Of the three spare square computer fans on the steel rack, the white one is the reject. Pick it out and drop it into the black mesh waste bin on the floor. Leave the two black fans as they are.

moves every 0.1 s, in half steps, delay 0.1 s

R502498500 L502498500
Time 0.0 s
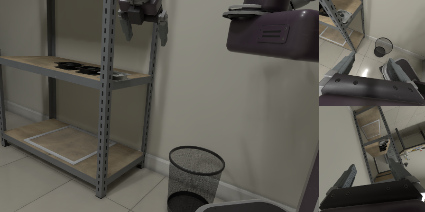C515 R579474492427554542444488418094e632381437 L489497423516573566596504472094e504391385

R502502500 L502502500
R502514500e500516500 L502514500e500516500
R500530500e500532498 L502528498e502530500
R500542498e500542500 L502540498e500542500
R502550498e496546509 L500550500e492550501
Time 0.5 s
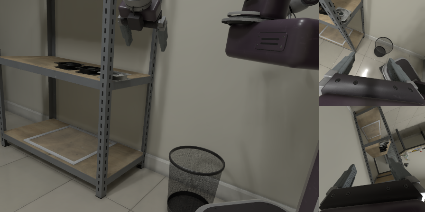C515 R579479492427554542444488418094e632385437 L489502423516573566596504472094e504394385

R502550500e498548510 L500552500e492550501
R502544500e500544502 L502544500e498544500
R502540498e500542498 L502538500e502540500
R502540498e500542500 L502538500e502542500
R502542500e500544500 L500542498e500544500
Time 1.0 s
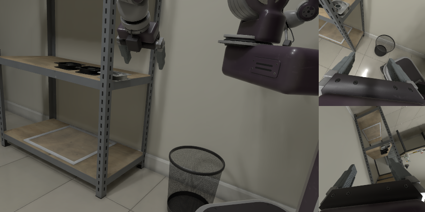C515 R579491491427554542444488418094e631397439 L489515423516573566596504472094e503407385

R500542500e500544498 L500540498e502542500
R500542498e500544498 L502540500e502542500
R502538498e500542498 L502538500e502540500
R502532500e503538492 L502532500e506536501
R502518500e504524491 L500518500e510522500
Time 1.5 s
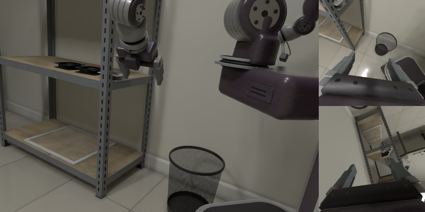C515 R579503491427554542444488418094e631408439 L489526423516573566596504472094e503418385

hold
hold
hold
hold
hold
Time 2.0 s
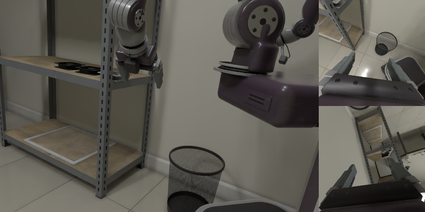C515 R579504492427554542444488418094e632411437 L489527423516573566596504472094e504421385

L496500520497498504497
L490502543496496509490
L484502566493496515500
L479504584491494517493
L477504593491492519500
L476504597492492521493
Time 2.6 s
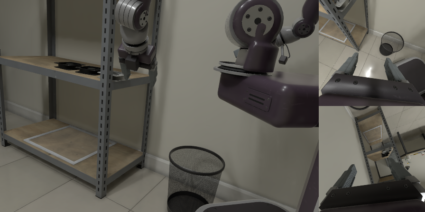C515 R579504492427554542443488418094e632411437 L486528436508578563596511475077e507420395

L474502599492492521500
L474502599492492521493
L473502601492492523500
L475500601490492523493
L475500601490492521500
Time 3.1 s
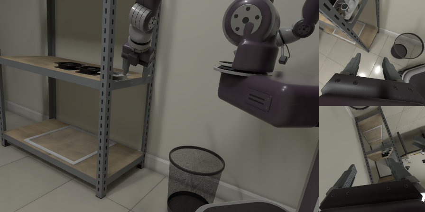C515 R579504492427554542443488418094e632411437 L478530463489582556594527480063e513422411

L474500599492492521493
L473500601492492521500
L473500601492492521493
L473498601492492523500
L473498601492492523491
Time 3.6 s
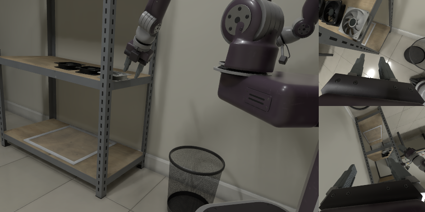C515 R580504492427554542443488418094e632411437 L471531490470583547589542483042e516430429

L471496602489492524500
L467498602489490526490
L466498599489490526500
L463496593491490527487
L455498581494492521500
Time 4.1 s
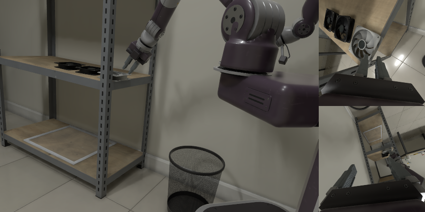C515 R580504492427554542443488418094e632411437 L463532517449579535580558485023e518445448

L449500566497492516490
L453500536498494512500
L459498511500496510500
L474496499501498506500
hold
